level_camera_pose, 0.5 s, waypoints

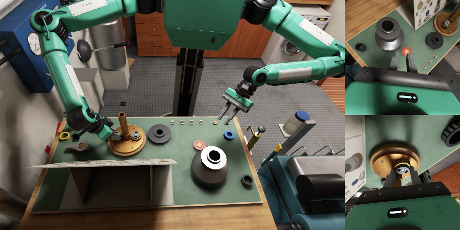R -214 711 482, 36 88 30, -64 0 77, 40. L 245 590 490, -47 77 -44, -68 -1 73, 22. Base. Camera 1685, 4 76 65, 100 -6 0
R446678371536588530436500577040 L561647372453577456432499573022 B500500500

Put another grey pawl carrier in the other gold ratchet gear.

R446676371535589530436500577043
